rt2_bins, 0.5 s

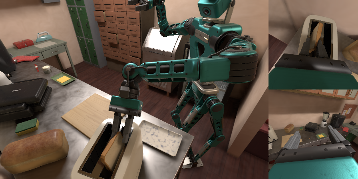R 447 -293 489, 93 36 -7, 37 -89 26, 94. L 583 507 216, 30 67 -67, 91 -41 0, 26. Camera 541 772 589, -4 -80 -59, -99 10 -6

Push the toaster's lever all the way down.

0 128 128 128 128 128 128 0 117 87 143 137 125 121 185
